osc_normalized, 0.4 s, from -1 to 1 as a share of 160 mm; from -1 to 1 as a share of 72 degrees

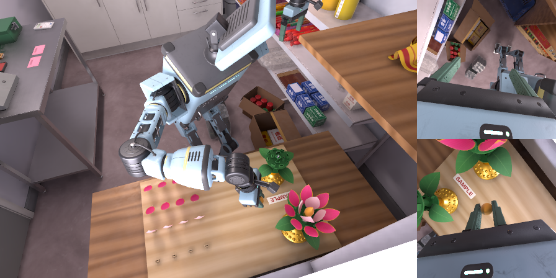R 607 -249 144, 33 24 -91, 59 -81 1, 24. L 213 362 341, 0 0 -100, 0 -100 0, 110. Base. Camera 737 -523 890, -49 34 -81, 65 76 -7

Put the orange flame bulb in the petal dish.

[-0.282, 0.560, 0.317, 0.001, -0.001, 0.225, 0.61, 0.000, 0.000, 0.000, 0.000, 0.000, 0.000, -1.00, 0.000, 0.000, 0.000]
